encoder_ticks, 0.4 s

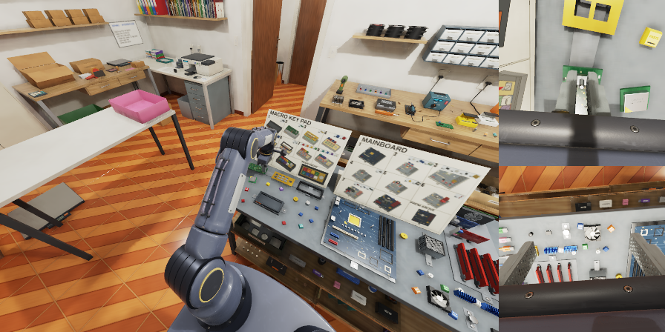R joints 18 -1 -16 91 -17 80 -32, 316 -477 268, 0 0 -100, 0 100 0, 110. L joints -2 59 -19 57 -4 62 88, 627 286 29, 0 0 -100, -100 -8 0, 11. Torso joints 539. Base. Camera 43 40 695, 60 35 -72, 50 -86 0
2248,2033,1868,3082,1851,2953,1686,110,2030,2717,1827,2699,2006,2756,3048,11,539,0,0,2048

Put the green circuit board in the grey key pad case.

2248,2033,1868,3082,1851,2953,1686,110,1958,2615,1815,2798,1995,2779,3077,0,539,0,0,2048
